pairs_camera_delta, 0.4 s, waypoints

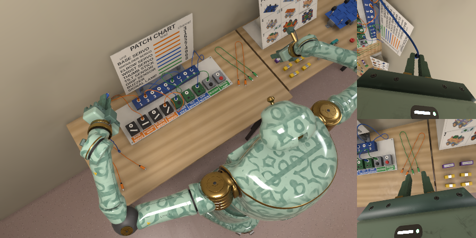R 462 -306 1365, -32 -5 95, 79 -57 23, 26. L -239 -62 943, -7 -70 71, -51 -58 -63, 11. Base. Camera 1412, 1 -36 -93

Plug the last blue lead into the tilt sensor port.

R: position x=+0 y=+0 z=+0 | L: position x=+0 y=+0 z=+0 grip=-11 | base forward=+0 left=+0 turn_left=+0.0
